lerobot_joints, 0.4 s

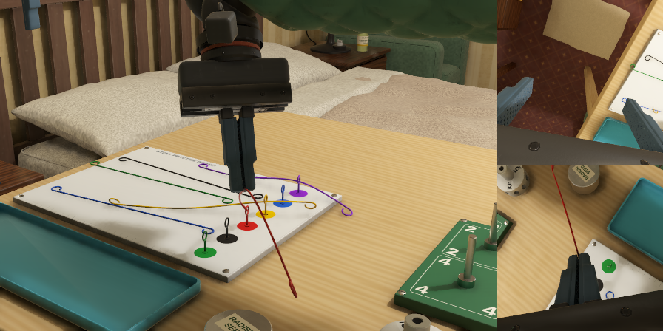R joints 101 20 -94 101 120 -108 -132, 632 36 94, -39 -28 -88, -58 82 0, 1. L joints 123 61 -109 92 105 -99 29, 781 494 214, 0 0 -100, 0 -100 0, 110. Torso joints 446. Camera 108 -215 329, 85 39 -35, 42 -91 0
{"right_j1.pos": 100.9, "right_j2.pos": 20.2, "right_j3.pos": -93.6, "right_j4.pos": 100.8, "right_j5.pos": 120.5, "right_j6.pos": -108.2, "right_j7.pos": -132.1, "right_grip.pos": 1, "left_j1.pos": 122.7, "left_j2.pos": 61.0, "left_j3.pos": -109.5, "left_j4.pos": 91.6, "left_j5.pos": 105.3, "left_j6.pos": -98.7, "left_j7.pos": 29.1, "left_grip.pos": 100, "t1.pos": 446.4}

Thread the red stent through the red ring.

{"right_j1.pos": 101.3, "right_j2.pos": 22.9, "right_j3.pos": -94.5, "right_j4.pos": 101.3, "right_j5.pos": 128.0, "right_j6.pos": -93.1, "right_j7.pos": -100.2, "right_grip.pos": 5, "left_j1.pos": 122.7, "left_j2.pos": 61.0, "left_j3.pos": -109.5, "left_j4.pos": 91.6, "left_j5.pos": 105.3, "left_j6.pos": -98.7, "left_j7.pos": 29.1, "left_grip.pos": 100, "t1.pos": 446.2}
